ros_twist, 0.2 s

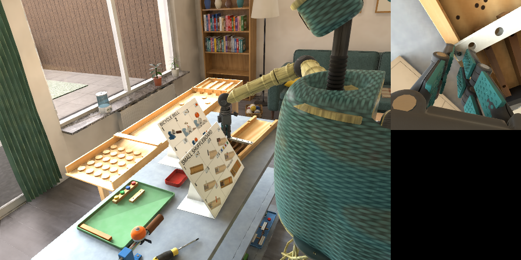R 736 -587 64, 1 0 -100, -66 75 0, 17. Base. Camera -88 845 928, 53 -72 -44, -82 -56 -8

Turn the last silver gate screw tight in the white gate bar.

twist: {linear: {x: -0.023, y: 0.018, z: 0.005}, angular: {x: 0.00, y: 0.00, z: 1.90}}
gripper: {position: 0.017}
cmd_vel: {linear: {x: 0.000, y: 0.000}, angular: {z: 0.00}}
